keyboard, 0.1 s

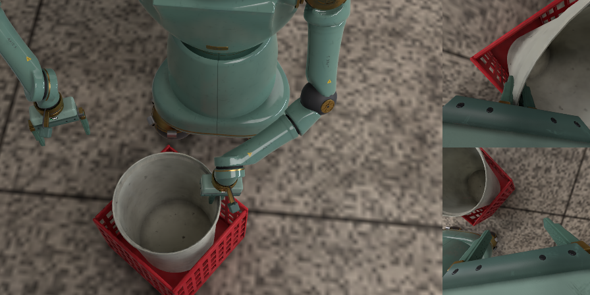R -415 1350 690, 5 99 -13, -96 1 -27, 110. L -16 1551 584, -19 98 -6, -98 -20 -8, 11. Camera 1889, 0 90 44, 100 0 0

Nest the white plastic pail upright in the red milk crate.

L> f12 x11
